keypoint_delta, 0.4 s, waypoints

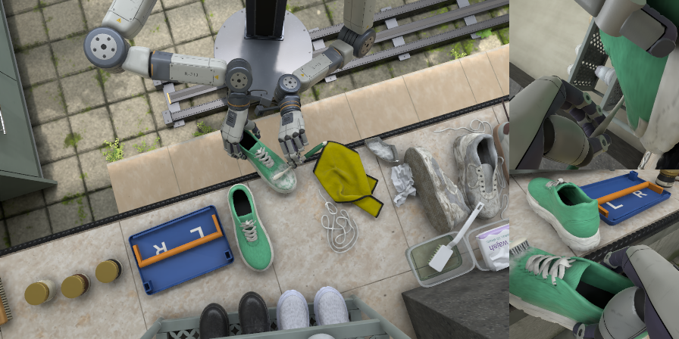R -9 1025 207, 41 86 -30, -59 0 -81, 57, tips 15 13 124, 21 85 126, 4 85 125, -12 83 121, -27 83 109. L 127 992 155, 39 30 -87, 35 83 44, 6, tips 18 -34 124, 24 -59 126, 5 -52 123, -10 -43 56, -22 -42 51. Base. Camera 1066, 0 99 13, 100 0 0

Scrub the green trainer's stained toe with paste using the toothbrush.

R501500500490501488507500512t499528494i500486499m501492499r500495499l500500500 L526522523489481487497488497t496486495i498512496m500502499r500500500l500500500 B500500500
